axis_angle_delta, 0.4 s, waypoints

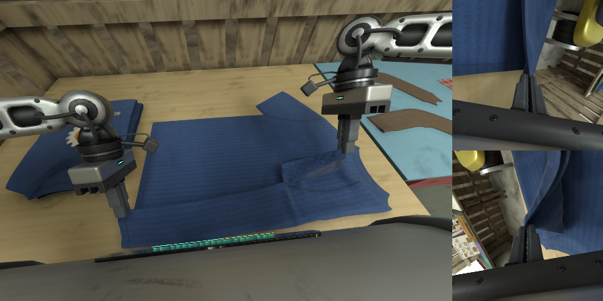R 268 -290 933, -69 -1 -72, 72 1 -69, 2. L 200 209 869, -65 -1 -76, -76 -1 65, 2. Base. Head -6 57. Camera 109 -7 1211, 54 -5 -84, -10 -99 0

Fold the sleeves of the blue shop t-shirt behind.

right position: -4.4 -0.1 3.5; rotation: -0.07 -1.00 -0.01 2.9; gripper: 0.0
left position: -1.5 0.0 1.2; rotation: 0.16 -0.99 -0.03 2.0; gripper: 0.0
base: 0.0 0.0 0.0
head: 0.0 -0.1
